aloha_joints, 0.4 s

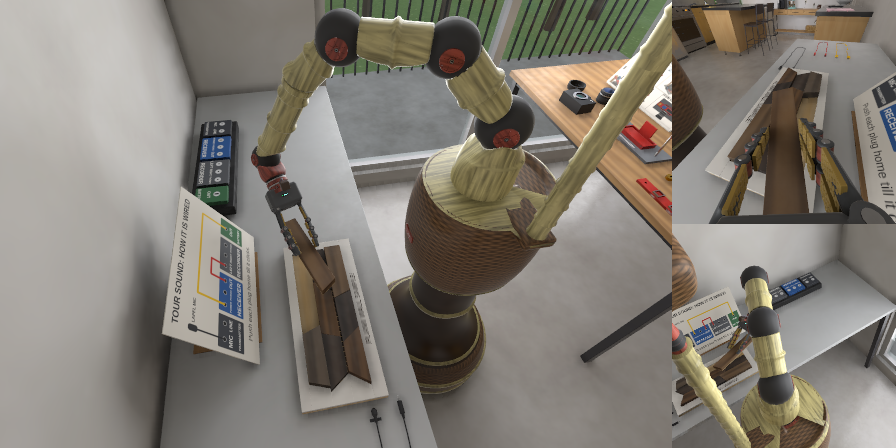R joints 20 44 35 75 42 75 19, 523 10 114, -28 79 -54, 94 35 2, 48. Torso joints 307. Base. Camera 544 640 960, -11 -63 -77, -98 17 0
[0.354, 0.771, 0.604, 1.312, 0.731, 1.311, 0.330, 0.36, 0.307, 0.000, 0.000, 0.000]

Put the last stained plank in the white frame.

[0.287, 0.670, 0.706, 1.445, 1.070, 1.121, 0.305, 0.29, 0.307, 0.000, 0.000, 0.000]
